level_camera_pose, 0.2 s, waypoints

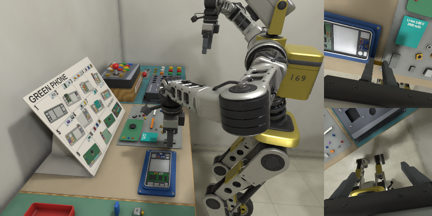R 227 224 1051, 0 100 0, 37 0 93, 110. L 37 454 600, 0 100 1, 8 -1 100, 21. Base. Camera 496, 1 47 88, 100 -2 0
R557556513500600500537500593110 L509614400500600501508499600021 B500500500

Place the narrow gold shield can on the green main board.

L507614387500600500508500600011
